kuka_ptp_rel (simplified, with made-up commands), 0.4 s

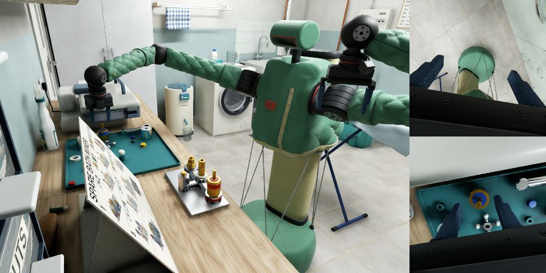R joints 118 57 -119 91 -84 92 -46, 812 -505 962, -4 -18 -98, -97 25 0, 54. L joints 131 78 -90 136 -54 110 -85, 416 360 1157, -1 0 -100, 50 -86 0, 110. Torso joints 528. Base. Camera 1226 622 1384, -63 -66 -41, -73 68 2

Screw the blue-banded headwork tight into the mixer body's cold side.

R: PTP_REL {A1 -2.07, A2 0.17, A3 -0.88, A4 0.59, A5 -1.11, A6 -2.67, A7 0.73}
